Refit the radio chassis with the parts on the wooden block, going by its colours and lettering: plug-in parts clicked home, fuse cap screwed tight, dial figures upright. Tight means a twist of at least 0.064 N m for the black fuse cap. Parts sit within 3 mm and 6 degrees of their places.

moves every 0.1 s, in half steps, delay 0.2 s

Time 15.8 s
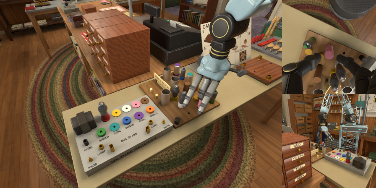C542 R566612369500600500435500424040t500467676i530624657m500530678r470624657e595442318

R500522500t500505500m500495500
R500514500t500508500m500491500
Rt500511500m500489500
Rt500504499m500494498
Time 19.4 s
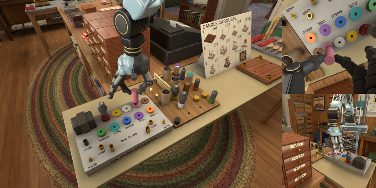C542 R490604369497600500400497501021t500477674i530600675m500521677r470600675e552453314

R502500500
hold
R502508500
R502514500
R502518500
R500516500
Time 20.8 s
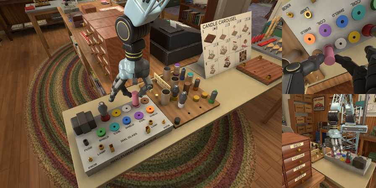C542 R491609369497600500400497501021t500478673i530600675m500522677r470600675e550455315

R500498500
hold
R500500500500502500500
hold
hold
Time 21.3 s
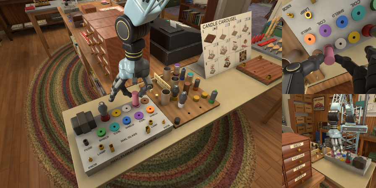C542 R491608369497600500400497501021t500477674i530600675m500522677r470600675e550454315

Rt500518493m500471487
R500498500t500501500m500499500
Rt500499500m500500501
R500498500m500499500
Rt500500499m500499499
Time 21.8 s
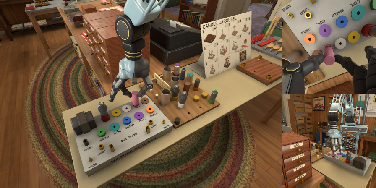C542 R491608369497600500400497502026t500475675i530600675m500524678r470600675e551454315

R500496500t500500499m500500499
R500486500t500496499i500502499m500504499r500502499
R500470502t500493501i500513492m500506500r500513492
R503446504t500492501i500519488m500506500r500519488
R503430506t500498502i500522484m500500501r500522484
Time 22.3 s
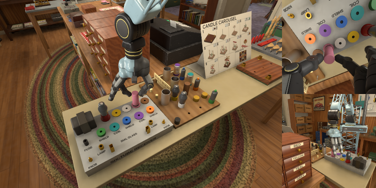C542 R491604369497600500400497502035t500470674i530607671m500528677r470607671e552453314

R505432515500498500500t500504501m500494500
R509450527t500509501m500490501
R513484544500498498500t500502500i500502498m500495499r500502498
R516514554500498498500t500515496i500498502m500478492r500498502
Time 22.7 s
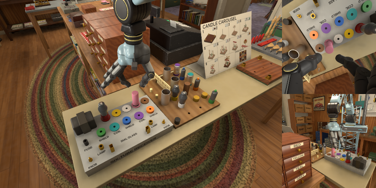C542 R492593372497600500400497501029t500472676i530624658m500524678r470624658e557448310

R519542568500496498500t500502500i500500499m500498500r500500499
R523554579500494498500t500503501i500501499m500501502r500501499
R526562585t500507498i500499501m500493498r500499501
R527564587502496500500t500519492i500493505m500472486r500493505
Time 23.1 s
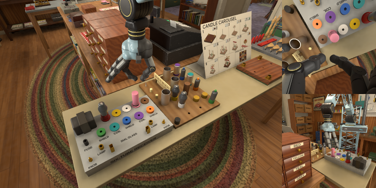C542 R495599385498600500400498498015t500478675i530623658m500516677r470623658e556455320

R526564585502496500500t500499501i500500499m500502501r500500499
R524564583502494500500t500494503i500503497m500513506r500503497
R523562575
R518558564502496500500m500507502
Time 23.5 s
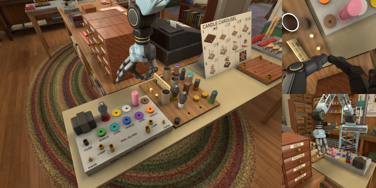C542 R501613404499600499400499494010t500481675i530624657m500515677r470623657e555467333

R512546540
R506532519502498500500
R501514504
hold
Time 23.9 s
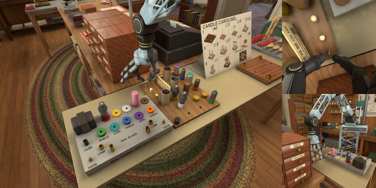C542 R503622411500600500400500493016t500479676i530625656m500519678r470625656e555477341

hold
hold
R498510498
R498520498
R498526498
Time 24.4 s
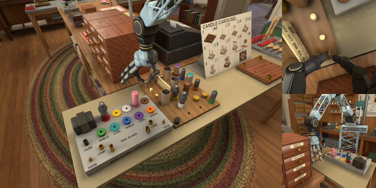C542 R503622411500600500400500493016t500479676i530625656m500519678r470625656e555477341

R498522500t500501500m500499500
R500518500t500505500m500495500
R500512500
R500506500t500505500m500495500
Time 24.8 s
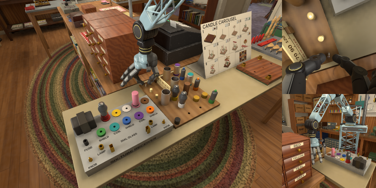C542 R503627411500600500400500493014t500481676i530625656m500518678r470625656e553480342

Rt500505500m500495500
Rt500505500m500495500
Rt500505500m500495500
Rt500502499i500499501m500496498r500499501
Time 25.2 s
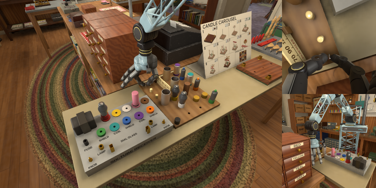C542 R503628411500600500400500493004t500486676i530625656m500513679r470625656e553480342

Rt500504498i500495504m500491496r500495504
Rt500505497i500493506m500489495r500493506
Ri500492506m500490495r500492506
Rt500507497i500492506m500489495r500492506
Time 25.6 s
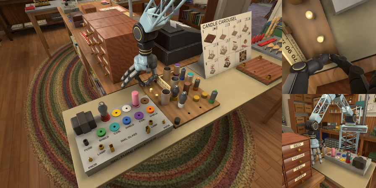C542 R503628411500600500400500493002t500486676i530622659m500512678r470622659e553481342

R500492500i500492506m500490496r500492506
R500478500i500492505r500492505
R497456493t500505499i500492505m500493498r500492505
R488436480t500503499i500492505m500496499r500492505
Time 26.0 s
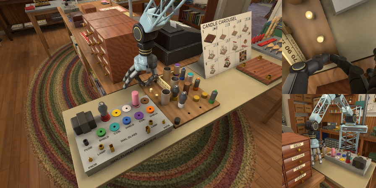C542 R503626411500600500400500493002t500486676i530611667m500511678r470611667e554479342

R474424458500502500500i500496503m500495498r500496503
R459424437i500500501r500500501
R450434420500502500500i500503499r500503499
R442444411498502502500i500503498m500494498r500503498
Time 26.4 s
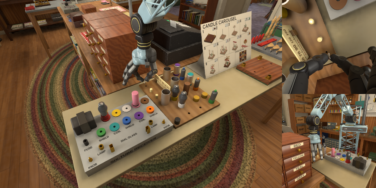C542 R498613404499600501400499494002t500486676i530605671m500512678r470605671e554469334

R442452409i500501499r500501499
R441458407498502502500
R439462404500504500500t500504498
R436466402500504500500i500499501r500499501
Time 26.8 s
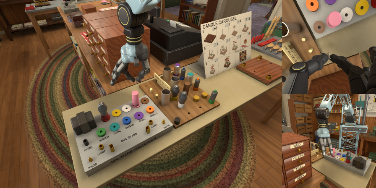C542 R488603388498600500400498495002t500486676i530608670m500512678r470608670e551459322

R437466404498502502500
R439468404498502502500t500503499
R439468404498502502500
R436470402500502502500i500501499r500501499
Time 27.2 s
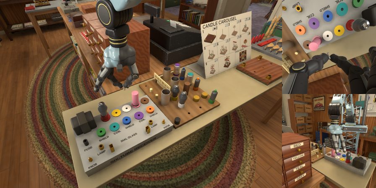C542 R475596368497600501400497497002t500486675i530607670m500512678r470607670e547453310

R436474402500502502500
R438478402498502502500i500502498r500502498
R438490400498502502500
R436500402498504502500
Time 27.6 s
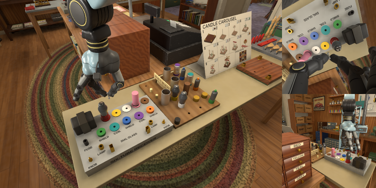C542 R463590348496600501400496498002t500486676i530608670m500512678r470608670e542449299

R439520406
R445544417t500504499i500499501m500493497r500499501
R459568437500500502500i500498502m500494498r500498502
R474584458500502502500t500503499
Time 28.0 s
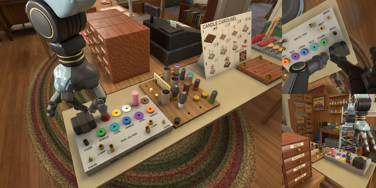C542 R451592329495600501400495501002t500486676i530609668m500512678r470609668e535451292

R485580476t500504498i500499501m500493497r500499501
R494562491i500498501r500498501
R500536498t500505498i500497501m500491496r500497501
Rt500506498i500495502m500490496r500495502
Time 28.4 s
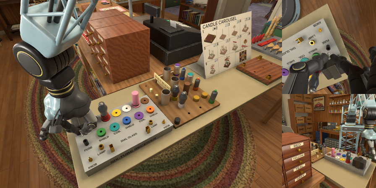C542 R445608321495600501400495502002t500486676i530607670m500512678r470607670e526458292

Rt500504499i500496502m500494498r500496502
R500500500t500503499i500501500m500495498r500501500
Ri500504498r500504498
Ri500505497r500505497
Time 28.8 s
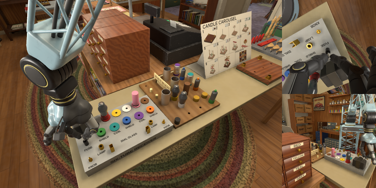C542 R445611321494600501400494502002t500486676i530602672m500511678r470602672e525459292

hold
R502500498
R502504498i500502499r500502499
R502508500
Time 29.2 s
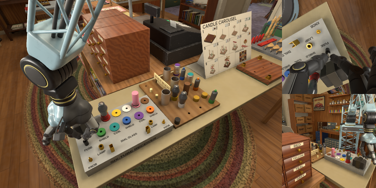C542 R445611321494600501400494502002t500486676i530608669m500512678r470607669e525459292

R500512500
R500512500
R500512500
R500512500
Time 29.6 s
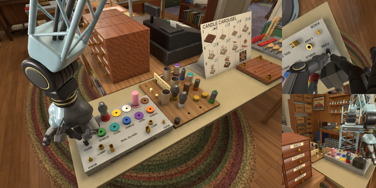C542 R446613321494600501400494502002t500486676i530609669m500512678r470609669e524460293

R500512500
R500512500
R502512500
R502510500
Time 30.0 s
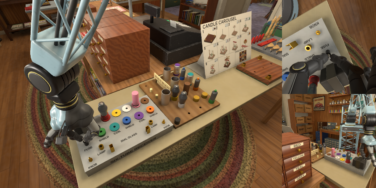C542 R445615321494600501400494502002t500486676i530609669m500512678r470609669e523461293

R500504500
R500498500t500504499i500499501m500493497r500499501
Ri500497502r500497502
R500500500
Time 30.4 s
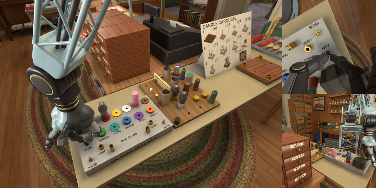C542 R446616321494600501400494502002t500486676i530609669m500512678r470609669e523461293

Ri500497502r500497501
hold
hold
Rt500502499m500496498
Rt500501500i500501499m500499500
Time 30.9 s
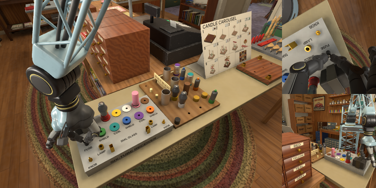C542 R446616321494600501400494502002t500486676i530606671m500512678r470605671e523461293

R500500500t500499500m500501500
hold
Rt500498500m500501500
R500500500
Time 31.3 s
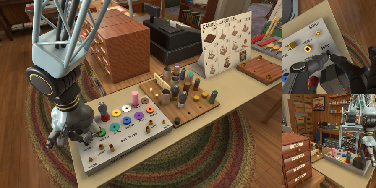C542 R446616321494600501400494502005t500486676i530606670m500513679r470605671e523461293

Rt500495500m500504500
Rt500494500
hold
Rt500499500i500508495r500508495
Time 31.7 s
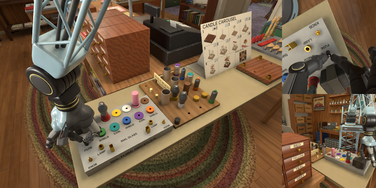C542 R446616321494600501400494502009t500483676i530606670m500515679r470605671e523461293

Rt500499500i500513491m500502500r500511493
R500498500i500514490r500512492
R500490500i500510492r500510493
R500478500i500506495r500508494
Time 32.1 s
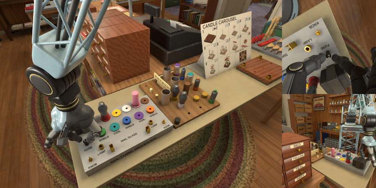C542 R446616321494600501400494502016t500479676i530618663m500518679r470615664e523461293

R505460503t500498500m500502500r500506495
R510436510t500495500i500502498m500505500
R521422526r500502498
R537424544498500498500
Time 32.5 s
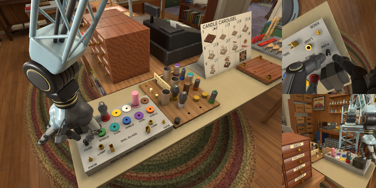C542 R446608321494600501400494501020t500478676i530624658m500520679r470623658e527457292

R551438564
R559454576500500498500
R567470583500500498500
R569484584499500496500
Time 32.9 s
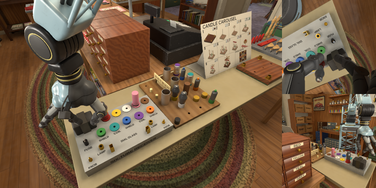C542 R456595333494600501400494501026t500474676i530624657m500524679r470624657e538450295

R572494588
R572500588
R572504588500500498500
R570508588
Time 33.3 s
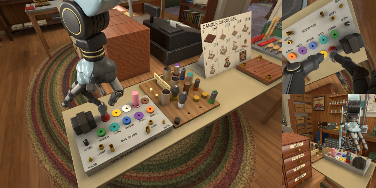C542 R468593348496600500400496501026t500474676i530624657m500524679r470624657e546449302

R570510586502500498500
R571510586502500498500
R571514586
R571520586499500496500
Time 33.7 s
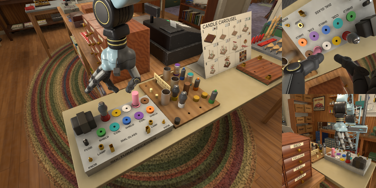C542 R482595366497600500400497501026t500474676i530624657m500524679r470624657e552450310

R569526584
R567532583
R566546579502502498500
R559558572
